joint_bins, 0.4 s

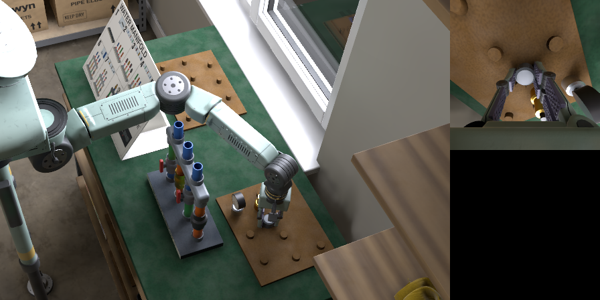R joints -9 98 103 75 79 80 58, 775 -279 770, 0 0 -100, -86 52 0, 33. Torso joints 611. Base. Camera 121 -1113 2431, 30 53 -79, 91 -40 8

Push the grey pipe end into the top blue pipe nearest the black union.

120 146 113 139 116 144 133 0 128 128 128 128
